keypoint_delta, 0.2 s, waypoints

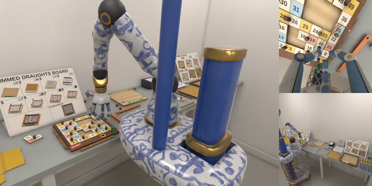R -187 475 848, 0 100 0, 82 0 57, 24, tips 0 -20 147, 17 10 146, -17 10 146. Base. Camera 542, 1 36 93, 100 -3 0

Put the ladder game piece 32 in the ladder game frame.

R538492540499501498505500505t500500500i500500500m500500500 B500500500
